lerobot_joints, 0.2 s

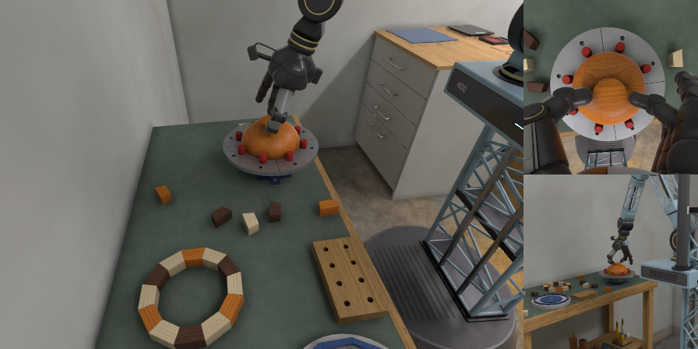R joints -6 23 -11 130 19 8 74, 637 -45 140, 34 -5 -94, -9 -100 2, 50, tips 0 -38 162, 30 100 174, 0 35 161, -30 101 174. Torso joints 555. Base. Camera 693 597 490, -4 -78 -63, -100 6 -1
{"j1.pos": -6.2, "j2.pos": 23.1, "j3.pos": -11.2, "j4.pos": 129.8, "j5.pos": 18.5, "j6.pos": 7.9, "j7.pos": 73.8, "grip.pos": 33, "thumb_x.pos": 0.0, "thumb_y.pos": -37.9, "thumb_z.pos": 162.0, "index_x.pos": 30.3, "index_y.pos": 100.1, "index_z.pos": 173.7, "middle_x.pos": 0.0, "middle_y.pos": 35.4, "middle_z.pos": 161.5, "ring_x.pos": -30.3, "ring_y.pos": 101.2, "ring_z.pos": 173.9, "t1.pos": 555.0, "forward.pos": 0.0, "left.pos": 0.0, "turn_left.pos": 0.0}

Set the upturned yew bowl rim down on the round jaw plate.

{"j1.pos": -7.0, "j2.pos": 22.2, "j3.pos": -12.2, "j4.pos": 129.8, "j5.pos": 18.2, "j6.pos": 8.8, "j7.pos": 74.1, "grip.pos": 34, "thumb_x.pos": 0.0, "thumb_y.pos": -37.3, "thumb_z.pos": 161.8, "index_x.pos": 30.3, "index_y.pos": 114.0, "index_z.pos": 164.8, "middle_x.pos": 0.0, "middle_y.pos": 36.5, "middle_z.pos": 162.5, "ring_x.pos": -30.3, "ring_y.pos": 113.0, "ring_z.pos": 166.0, "t1.pos": 555.1, "forward.pos": 0.0, "left.pos": 0.0, "turn_left.pos": 0.0}
